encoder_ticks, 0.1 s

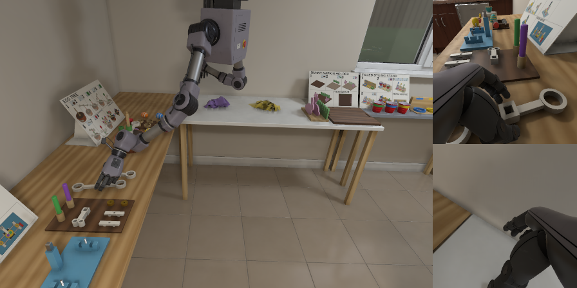R joints -13 10 125 -28 -92 67, 358 -406 207, 11 -4 -99, 39 -92 9, 96, tips 15 -12 123, 26 105 124, 5 106 125, -16 106 122, -40 102 103. L joints -14 39 58 -12 -47 151, 267 752 22, 44 29 -85, 55 -84 0, 46, tips 15 -16 124, 23 -77 126, 5 -77 125, -11 -40 66, -27 -38 59. Torso joints 622. Base. Camera -533 1385 733, 33 -81 -48, -92 -40 4
1902,2165,3473,1734,1000,2805,96,15,-12,123,26,105,124,5,106,125,-16,106,122,-40,102,103,1893,2493,2702,1911,1508,3768,46,15,-16,124,23,-77,126,5,-77,125,-11,-40,66,-27,-38,59,622,0,0,2048

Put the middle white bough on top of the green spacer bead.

1902,2165,3473,1735,1000,2805,96,15,-12,123,26,105,124,5,106,125,-16,106,122,-40,102,103,1902,2489,2691,1904,1512,3768,46,15,-16,124,23,-77,126,5,-78,125,-12,-40,65,-27,-38,58,622,0,0,2048
